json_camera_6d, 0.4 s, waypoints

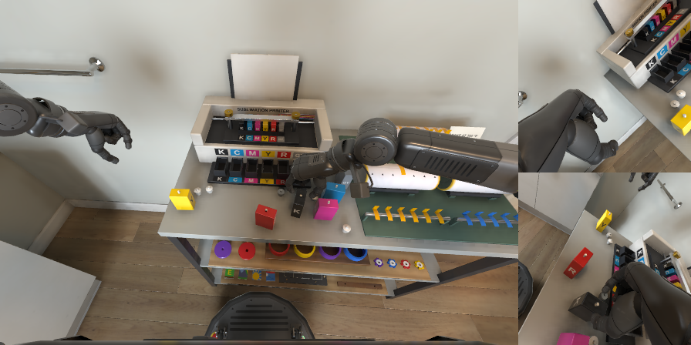R 114 52 550, 1 62 79, -96 -22 18, 23, tips 15 20 124, 15 73 126, 6 43 74, -10 40 66, -22 39 59. L -342 -52 514, 1 62 78, -27 76 -60, 21, tips 15 -22 124, 15 -72 126, 7 -44 74, -10 -40 66, -21 -39 59. Base. Head 0 50. Camera 562, 0 -62 -78
{"right": {"position": [0.114, 0.052, 0.550], "rotation": [-0.282, 0.755, -0.592, -0.959, -0.218, 0.179], "gripper": 0.023, "thumb": [0.015, 0.020, 0.124], "index": [0.015, 0.073, 0.126], "middle": [0.006, 0.043, 0.074], "ring": [-0.010, 0.040, 0.066], "little": [-0.022, 0.039, 0.059]}, "left": {"position": [-0.342, -0.052, 0.514], "rotation": [0.964, 0.204, -0.171, -0.266, 0.757, -0.597], "gripper": 0.021, "thumb": [0.015, -0.022, 0.124], "index": [0.015, -0.072, 0.126], "middle": [0.007, -0.044, 0.074], "ring": [-0.010, -0.040, 0.066], "little": [-0.021, -0.039, 0.059]}, "base": [0.000, 0.000, 0.000], "head": [0.001, 0.873]}

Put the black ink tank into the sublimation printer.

{"right": {"position": [0.114, 0.070, 0.573], "rotation": [-0.273, 0.756, -0.596, -0.962, -0.212, 0.172], "gripper": 0.023, "thumb": [0.015, 0.020, 0.124], "index": [0.015, 0.073, 0.126], "middle": [0.006, 0.043, 0.074], "ring": [-0.010, 0.040, 0.066], "little": [-0.021, 0.039, 0.058]}, "left": {"position": [-0.342, -0.053, 0.514], "rotation": [0.964, 0.204, -0.171, -0.266, 0.757, -0.597], "gripper": 0.021, "thumb": [0.016, -0.022, 0.125], "index": [0.015, -0.071, 0.126], "middle": [0.007, -0.044, 0.074], "ring": [-0.010, -0.041, 0.065], "little": [-0.022, -0.039, 0.060]}, "base": [0.000, 0.000, 0.000], "head": [0.001, 0.872]}
